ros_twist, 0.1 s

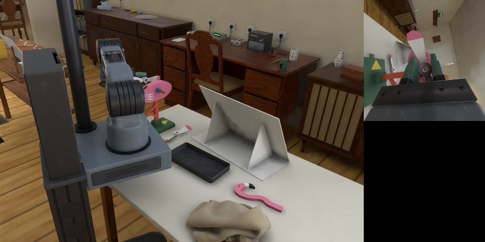R 290 491 1018, 91 -41 1, -2 -1 100, 28. Base. Camera -163 -895 1556, 38 79 -47, 90 -43 1

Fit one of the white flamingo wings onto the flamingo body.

twist: {linear: {x: -0.009, y: -0.004, z: -0.013}, angular: {x: 0.00, y: 0.00, z: 0.00}}
gripper: {position: 0.000}
cmd_vel: {linear: {x: 0.000, y: 0.000}, angular: {z: 0.00}}
